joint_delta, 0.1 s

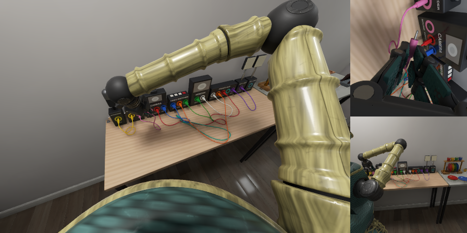R joints 119 7 79 120 -94 -85 34, 541 182 1008, 48 -7 -87, 86 -18 48, 11. Torso joints 565. Base. Head 5 46. Camera 130 6 1415, 70 6 -72, 8 -100 0

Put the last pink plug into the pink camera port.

R501467477434546448621489 B500500500
